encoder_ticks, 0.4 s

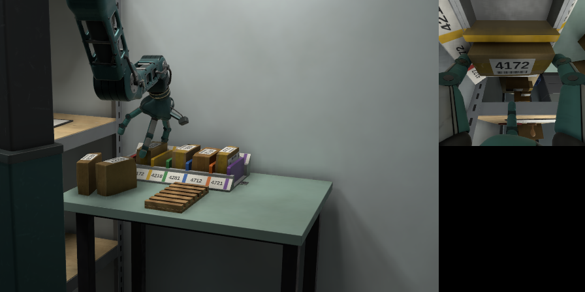R joints -24 25 75 -2 -67 -136, 522 255 92, -13 39 -91, -96 18 22, 142, tips 0 -83 152, 72 42 153, -62 36 156. Torso joints 785. Base. Camera -704 -906 455, 79 57 -22, 59 -81 2
1779,2336,2900,2022,1286,501,142,0,-83,152,72,42,153,-62,36,156,785,0,0,2048

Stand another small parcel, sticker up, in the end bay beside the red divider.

1788,2309,3025,2038,1194,506,147,0,-82,152,71,41,152,-70,41,152,785,0,0,2048
